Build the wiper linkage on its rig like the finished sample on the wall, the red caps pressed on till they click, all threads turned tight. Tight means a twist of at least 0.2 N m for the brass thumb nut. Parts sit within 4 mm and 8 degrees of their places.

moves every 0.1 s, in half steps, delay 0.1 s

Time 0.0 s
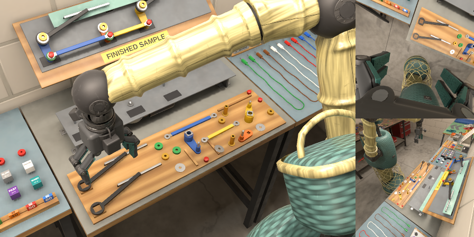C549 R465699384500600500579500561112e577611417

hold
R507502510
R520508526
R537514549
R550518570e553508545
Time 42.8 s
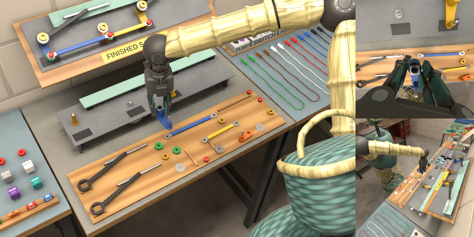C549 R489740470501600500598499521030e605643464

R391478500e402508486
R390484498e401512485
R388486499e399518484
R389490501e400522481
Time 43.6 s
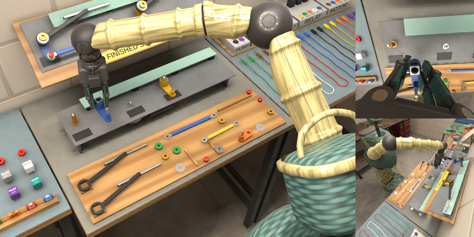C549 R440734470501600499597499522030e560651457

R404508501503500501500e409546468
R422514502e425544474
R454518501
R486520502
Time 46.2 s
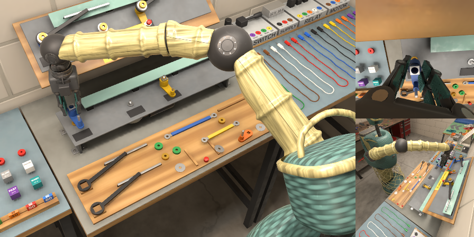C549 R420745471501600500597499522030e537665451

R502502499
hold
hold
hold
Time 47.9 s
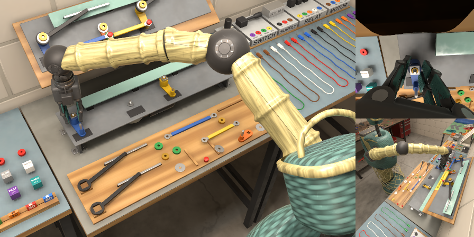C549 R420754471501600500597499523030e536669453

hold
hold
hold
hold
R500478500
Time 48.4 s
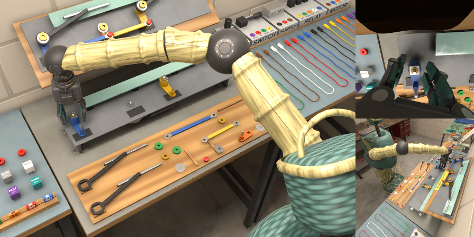C549 R421754471501600500597499523050e537669453

R502456499
R510450498
R524460500501502502496
R554474504500508500500e555464520
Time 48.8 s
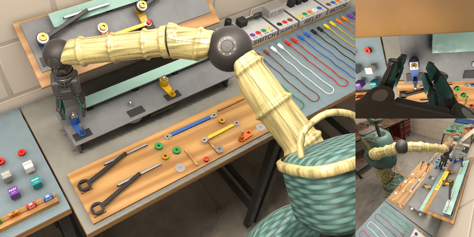C549 R421747470501600500597499523050e538665452

R586484506500512500500e581456530
R603492505500514500500e594450530
R609496504500516500500e596452525
R610498506499518498500e597456523
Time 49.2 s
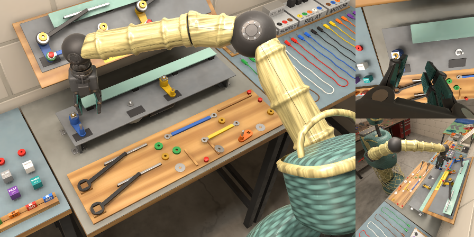C549 R438743471500600501599500516046e554656457

R612500505497520499500e598460518
R612500507497522499500e596462514
R612502505499524498500e596466510
R610502506499524498500e595468506
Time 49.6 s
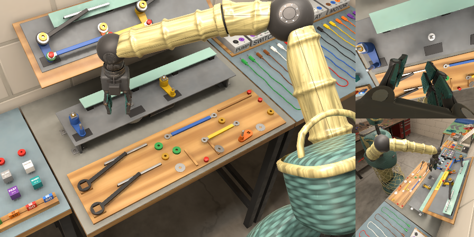C549 R462743472500600500600500501046e575646461

R610502506499526498500e595470502
R610502506499526498500e596474499
R612504505499526498500e597478497
R610504506499526498500e598480494
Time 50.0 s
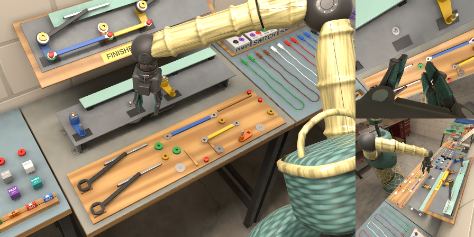C549 R485744473500600500598500482046e596640461

R610504506499526498500e594482491
R610506506499526498500e595486488
R610506506500526500500e596490486
R608508507500526500500e596494484
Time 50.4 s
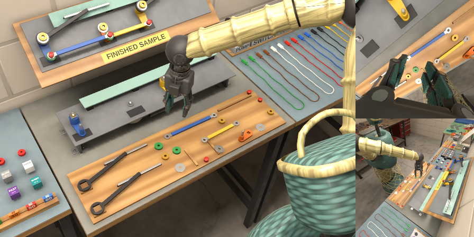C549 R510745474500600500593500463046e618636459

R607510505499524498500e595500482
R609512504499524498500e597504481
R608512507501524497500e596508479
R608516507501522497500e596514479
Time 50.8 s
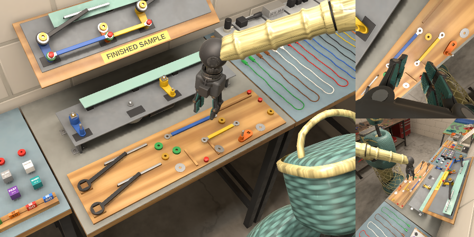C549 R533747475499600500584501447046e640636455

R608522507499520498500e597520477
R604526507499518498500e592522477
R596530505501516497500e582526479
R579534505501512497500e563524485
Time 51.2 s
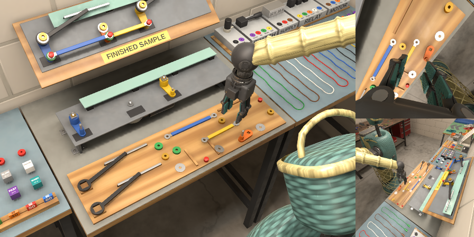C549 R556752476499600500575501434046e662641450

R559538505499508498500e542522492
R537540504e518514501
R516534502501502497500e501508506
R504520500
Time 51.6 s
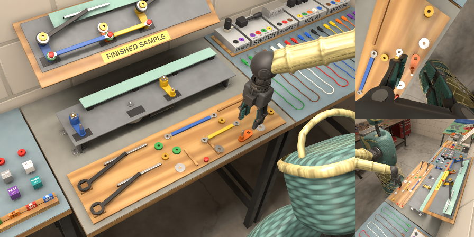C549 R570760477499600499571500430046e673646448

hold
hold
hold
hold
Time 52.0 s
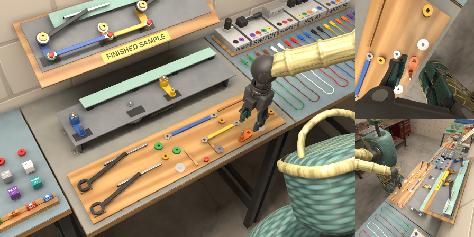C549 R571762477500600500571500429046e672646449

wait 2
R498518501
R498538501e484508518
R498554501500502500500e480514524
R498556501e478514525
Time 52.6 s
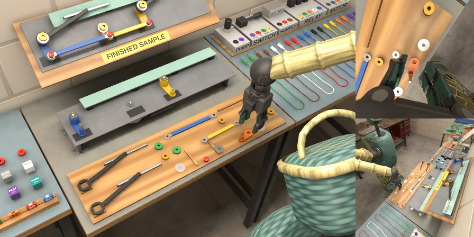C549 R570767477500600500570500429046e670647451

R499544498e483512521
R499528498e489508514
R499514498
hold
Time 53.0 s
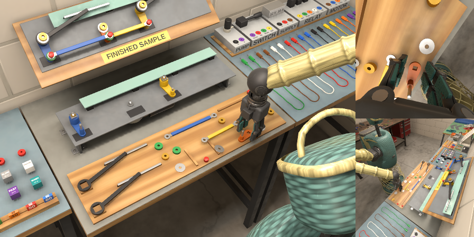C549 R570776478500600500570500428046e667650455

hold
R500498500500500500460
R500500500500500500460
R500500500500500500460
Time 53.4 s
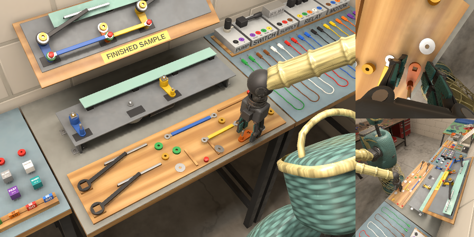C549 R570777477500600500570500428043e666650455

R499498498500500500473
hold
hold
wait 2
R500480500
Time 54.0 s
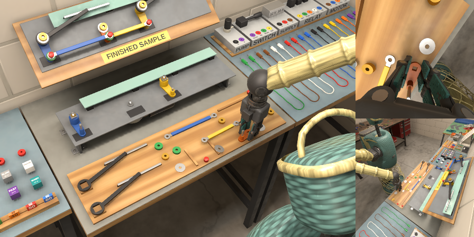C549 R570777477500600500570500428026e666650455

R497458499e514490483
R488444499500494500500e514490483
R477440502500488500500e501488488
R461444506499484498500e483484497
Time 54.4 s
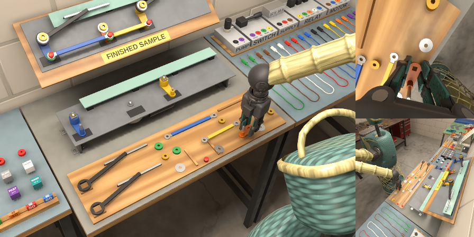C549 R569770477500600500571500430026e669648453

R447448508499482498500e467484506
R432454508500476500500e452486515
R417458510501470502500e437486521
R407464513500464500500e424490527
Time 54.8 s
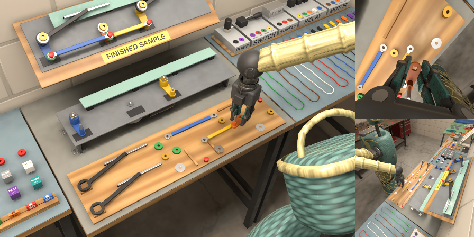C549 R558758479501600500581499441026e662644454

R399470514500460500500e419496529
R397476515499458503500
R397480515499456503500
R395482516501454502500e412508528
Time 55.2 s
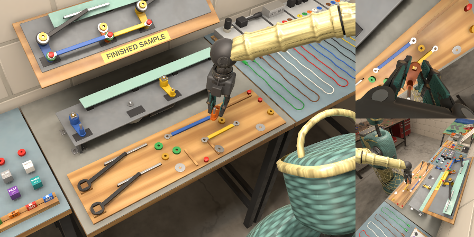C549 R537752482501600500594499467026e644643460

R393486515501454502500e412514528
R395490514501454502500e411518526
R395492516501454502500e410520524
R395494516501456502500e411522522
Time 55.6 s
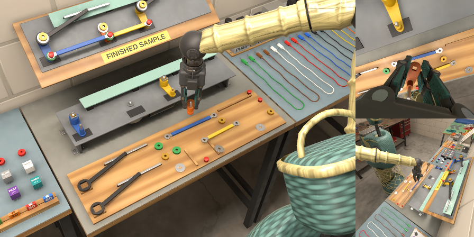C549 R514749486501600500600499501026e624645466

R395494516501458502500e410526518
R395496516501460502500e408528514
R395498516500464500500e406530511
R394500516501466502500e404532505
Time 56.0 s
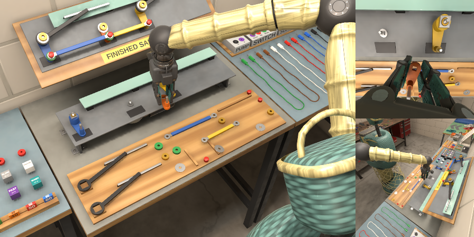C549 R492748489501600500595499532026e604650470

R397502515501470502500e407532502
R412508513501478502500e419530501
R435514511501486502500e438526499
R464518507e465520500
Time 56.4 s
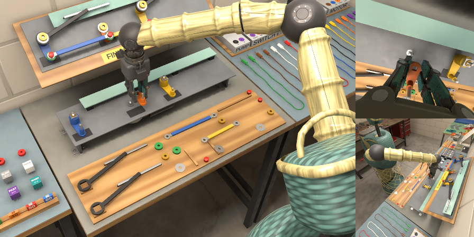C549 R470748492501600499585500552026e584657471

R489518505503498501500e488512503
R501516502
R503512501
R500506500
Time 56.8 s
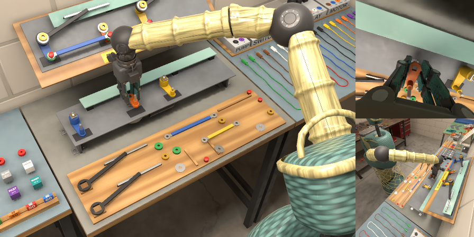C549 R465753493500600500584500555026e579660471

hold
hold
hold
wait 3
R502502499
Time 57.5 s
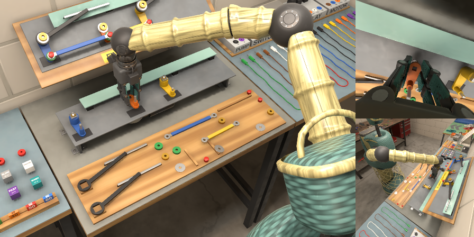C549 R465754494500600500584500555026e578661471

R500506500498502501500
R499508498
R499508498
R499508498
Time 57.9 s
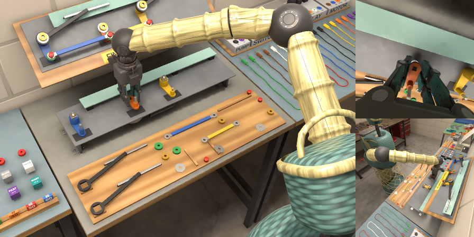C549 R465755494500600499584501554026e579661472

R500508500
R500508500
R500508500
R499508498
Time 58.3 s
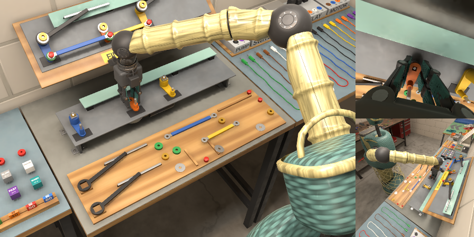C549 R465757494500600499584501554026e578662472

R501510497
R502510499
R502510499
R500506500
